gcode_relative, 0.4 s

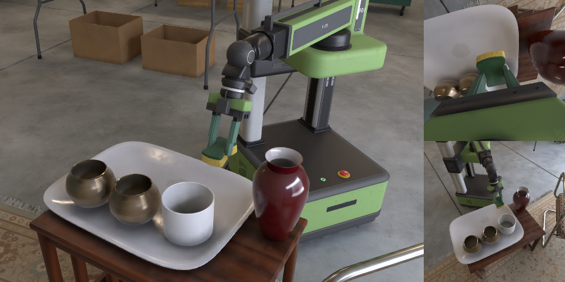R 380 -570 630, 22 -30 -93, 80 59 0, 43. Camera 1305 -988 1253, -79 34 -51, 38 92 2

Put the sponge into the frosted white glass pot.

G91 G1 X42.9 Y-61.2 Z-9.2 A5.0 B4.1 C0.2 S40.9
